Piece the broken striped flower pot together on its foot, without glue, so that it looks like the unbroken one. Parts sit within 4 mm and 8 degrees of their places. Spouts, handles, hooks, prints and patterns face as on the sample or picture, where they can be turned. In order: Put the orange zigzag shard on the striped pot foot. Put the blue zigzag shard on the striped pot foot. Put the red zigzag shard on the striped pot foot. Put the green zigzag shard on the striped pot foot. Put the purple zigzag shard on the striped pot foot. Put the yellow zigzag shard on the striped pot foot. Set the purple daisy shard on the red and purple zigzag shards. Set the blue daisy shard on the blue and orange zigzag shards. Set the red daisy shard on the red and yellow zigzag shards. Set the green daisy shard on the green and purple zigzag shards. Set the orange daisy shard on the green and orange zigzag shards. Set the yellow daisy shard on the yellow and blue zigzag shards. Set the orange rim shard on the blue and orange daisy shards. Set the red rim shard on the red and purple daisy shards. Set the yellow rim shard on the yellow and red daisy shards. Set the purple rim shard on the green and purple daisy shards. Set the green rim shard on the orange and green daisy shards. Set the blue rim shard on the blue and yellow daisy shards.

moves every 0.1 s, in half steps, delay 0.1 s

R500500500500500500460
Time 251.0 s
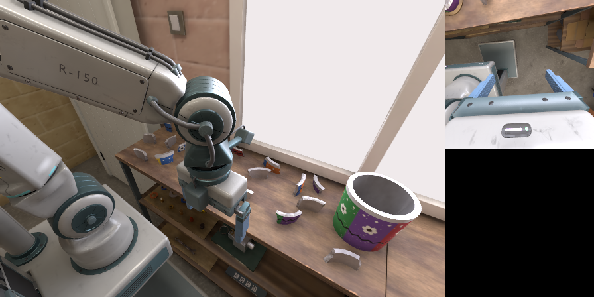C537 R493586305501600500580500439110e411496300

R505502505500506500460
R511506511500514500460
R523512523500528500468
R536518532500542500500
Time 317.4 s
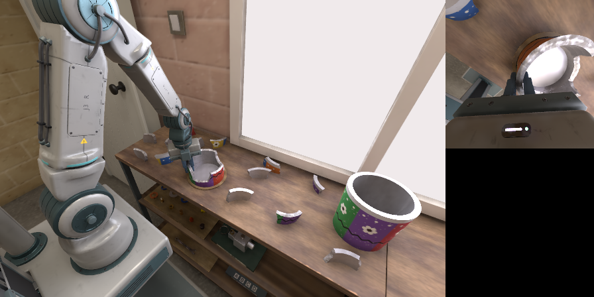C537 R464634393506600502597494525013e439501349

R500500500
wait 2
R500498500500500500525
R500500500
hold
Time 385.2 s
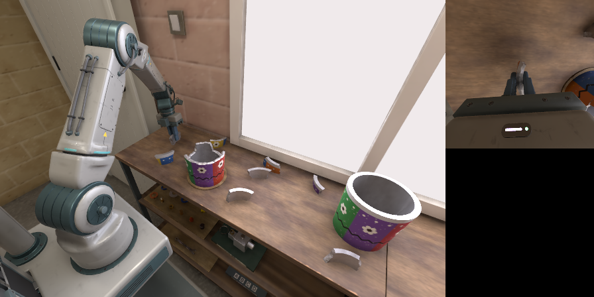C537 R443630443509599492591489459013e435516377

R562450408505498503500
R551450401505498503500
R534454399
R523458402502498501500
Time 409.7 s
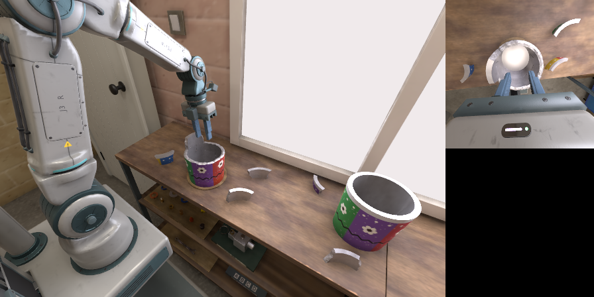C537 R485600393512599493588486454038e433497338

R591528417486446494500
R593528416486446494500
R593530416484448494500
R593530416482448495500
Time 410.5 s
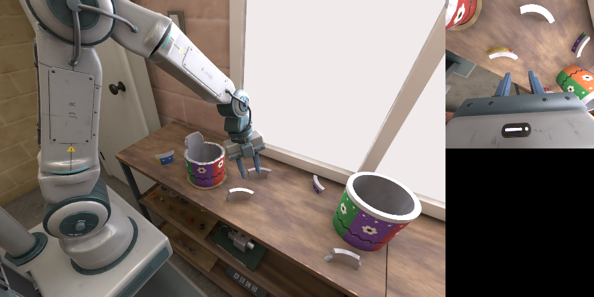C537 R524612357527595484592479532038e450501336

R593530418479448498500
R593528416477450498500
R593528416475452499500
R593530416475452499500
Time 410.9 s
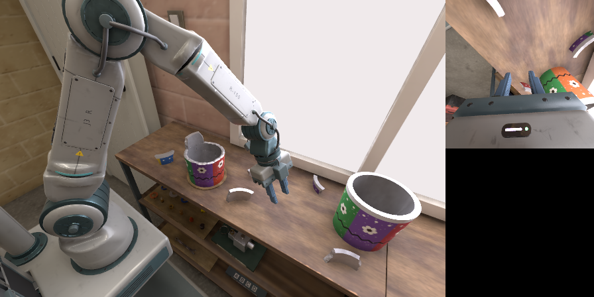C537 R544619340534592479574487566038e463507333

R592530418475452499500
R588526421475454499500
R580524430477460500500
R567520442482468501500
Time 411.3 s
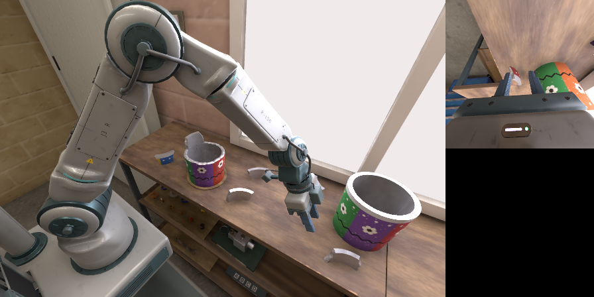C537 R561624324541588476551500586038e473513330

R550518457485476500500
R532516474491486498500
R518514489496492499500
R507506496
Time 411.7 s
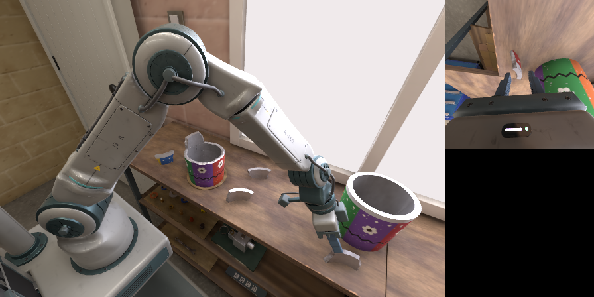C537 R572629314545586474533511594038e482519325

hold
hold
hold
R505506496
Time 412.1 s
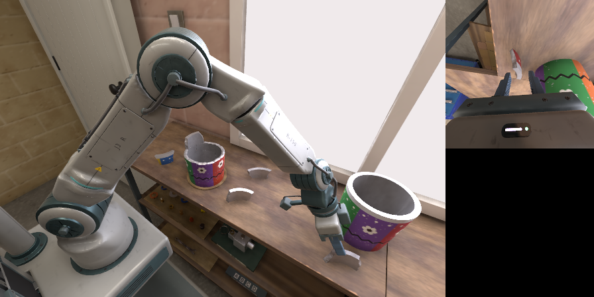C537 R573629314545585474533511594038e482520325

R510512493
R516524489499500498500
R519534486
R520538488
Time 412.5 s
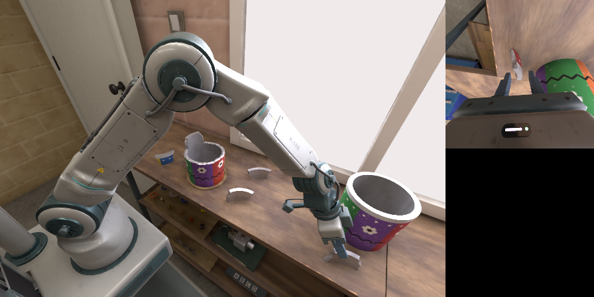C537 R575633312546585474533511594038e486523326

R518534489
R514524492
R509514495
R503508497
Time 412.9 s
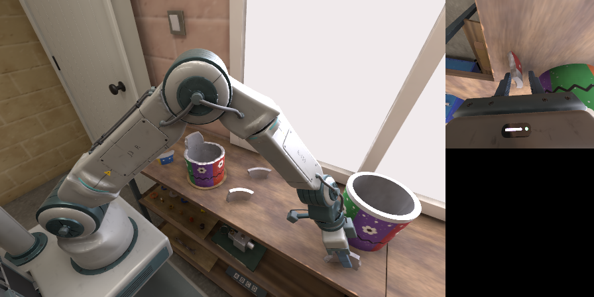C537 R579639310546585474533511594038e490528326

hold
hold
hold
R500498500500500500462
hold
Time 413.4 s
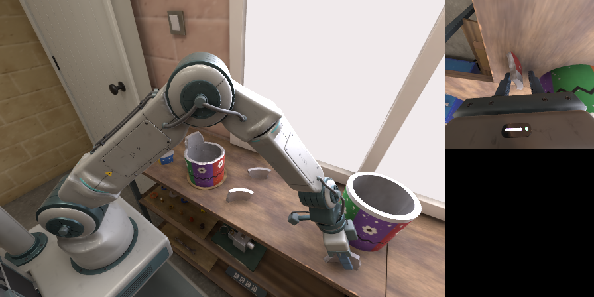C537 R579640310546585474533511594038e490528326

R500500500
hold
R500500500
R500498500
R500490500
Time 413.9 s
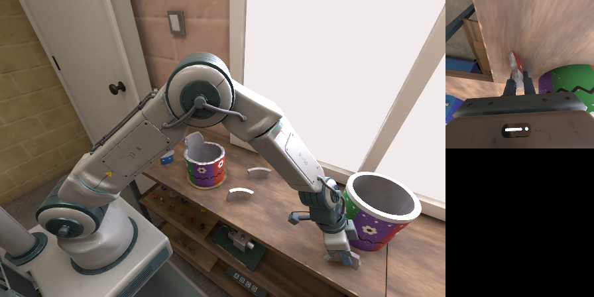C537 R579640310546585474533511594014e490528325

R499480502502502499500
R486474510504510501500
R472470520507518504500
R454468536512530507500
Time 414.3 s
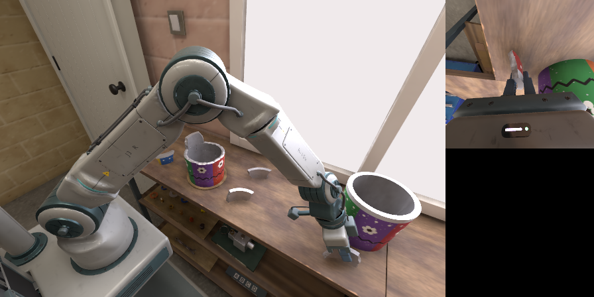C537 R576635312543586474539508592014e487524325

R439470548515542510500
R423470561517554510500
R412468570518562512500
R406466572516566512500
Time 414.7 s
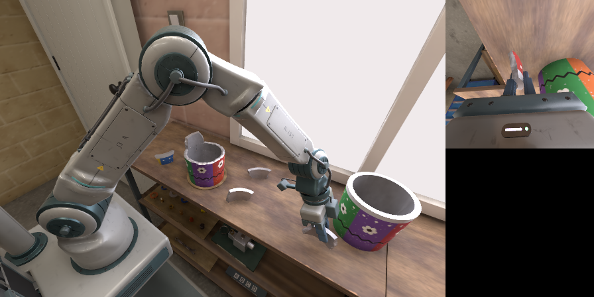C537 R563629322530591472565502576014e481519327

R404464574512570513500
R404464574508572512500
R405462576504570513500
R404462574499570513500
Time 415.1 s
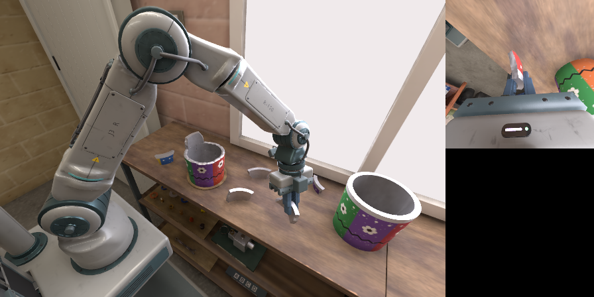C537 R541621339505595470595505530014e471512336

R404462574495572512500
R404460574491572511500
R404460574489570511500
R404460574484570511500
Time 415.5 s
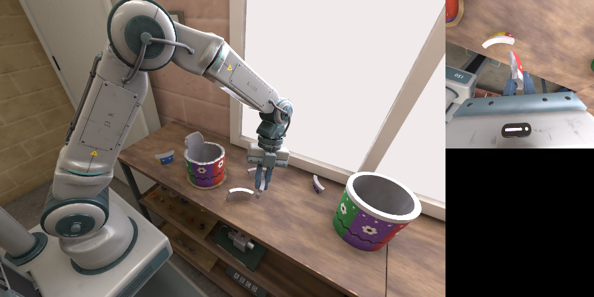C537 R523614353484594469598511485014e466510341

R406460574480568510500
R410462571476564511500
R415466567476558511500
R429476557477548508500
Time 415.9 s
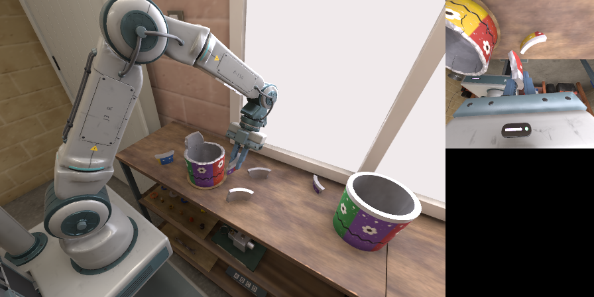C537 R501605370461587469576511436014e460509349

R443486547481536507500
R462498534489524505500
R479504520494512502500
R490504509
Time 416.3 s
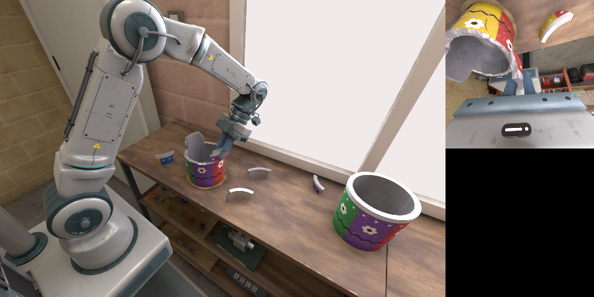C537 R492604377452582469562506422014e458510353

R497502503498502501500
hold
hold
hold
